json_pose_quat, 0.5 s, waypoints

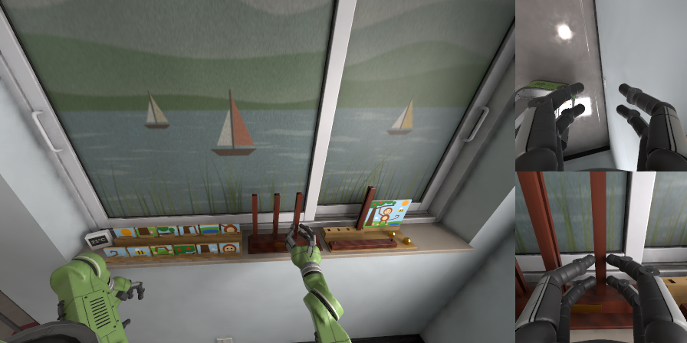R 629 19 995, 94 33 0, 33 -94 0, 15, tips 19 -16 146, 18 16 146, -18 15 146, -18 -16 146. L 290 519 839, 17 3 -98, 96 20 17, 50, tips 18 33 146, 18 -33 147, -18 -33 147, -18 33 147. Base. Camera 120 27 1495, 86 25 -45, 28 -96 0
{"right": {"position": [0.629, 0.019, 0.995], "rotation": [0.119, -0.696, -0.119, -0.698], "gripper": 0.015, "thumb": [0.019, -0.016, 0.146], "index": [0.018, 0.016, 0.146], "middle": [-0.018, 0.015, 0.146], "ring": [-0.018, -0.016, 0.146]}, "left": {"position": [0.290, 0.519, 0.839], "rotation": [0.055, 0.629, 0.772, 0.067], "gripper": 0.050, "thumb": [0.018, 0.033, 0.146], "index": [0.018, -0.033, 0.147], "middle": [-0.018, -0.033, 0.147], "ring": [-0.018, 0.033, 0.147]}, "base": [0.000, 0.000, 0.000]}

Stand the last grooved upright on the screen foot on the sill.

{"right": {"position": [0.623, -0.036, 0.995], "rotation": [0.116, -0.697, -0.116, -0.698], "gripper": 0.024, "thumb": [0.019, -0.020, 0.146], "index": [0.018, 0.020, 0.146], "middle": [-0.018, 0.020, 0.147], "ring": [-0.018, -0.020, 0.147]}, "left": {"position": [0.289, 0.519, 0.840], "rotation": [0.056, 0.629, 0.772, 0.068], "thumb": [0.018, 0.032, 0.146]}}
